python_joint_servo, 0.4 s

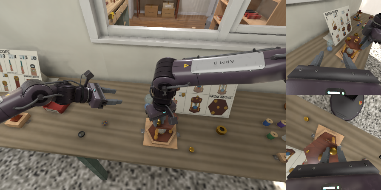R joints 109 14 -116 99 -66 14 145, 452 -27 1006, 0 0 -100, -49 87 0, 24. L joints 37 76 -46 116 -34 9 -113, 525 174 1074, 48 -70 -53, -82 -57 0, 64. Torso joints 809. Base. Head 6 47. Camera 136 10 1519, 68 7 -73, 10 -99 0
right.servo_j([1.894, 0.251, -2.025, 1.730, -1.151, 0.250, 2.523])
right.gripper.move(0.024)
left.servo_j([0.647, 1.318, -0.809, 2.024, -0.589, 0.151, -1.964])
left.gripper.move(0.064)
torso.move(0.809)
base.move(0.000, 0.000, 0.000)
head.move(0.104, 0.819)

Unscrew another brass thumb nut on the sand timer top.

right.servo_j([2.012, 0.188, -2.164, 1.755, -0.997, 0.336, 1.641])
right.gripper.move(0.015)
left.servo_j([0.648, 1.319, -0.808, 2.024, -0.589, 0.152, -1.963])
torso.move(0.808)
